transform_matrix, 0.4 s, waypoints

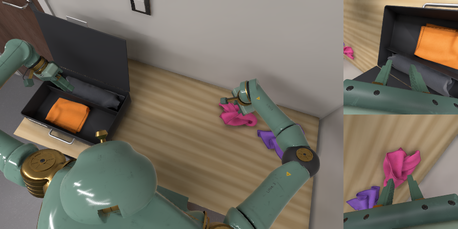R 608 -230 935, 19 -2 -98, 73 67 13, 31. L 390 467 1010, -1 -53 -85, 1 85 -53, 40. Base. Camera 76 -100 1838, 39 13 -91, 36 -93 2
right matrix: -0.659 0.727 0.194 0.608 0.739 0.674 -0.019 -0.230 -0.145 0.130 -0.981 0.935; gripper: 0.031
left matrix: -1.000 0.006 -0.010 0.390 0.011 0.848 -0.529 0.467 0.005 -0.530 -0.848 1.010; gripper: 0.040
base: 0.000 0.000 0.000

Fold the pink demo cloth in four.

right matrix: -0.887 0.405 0.221 0.634 0.414 0.910 -0.008 -0.208 -0.205 0.085 -0.975 0.926; gripper: 0.026
left matrix: -1.000 0.007 -0.011 0.417 0.013 0.707 -0.707 0.391 0.003 -0.707 -0.707 1.018
base: 0.000 0.000 0.001
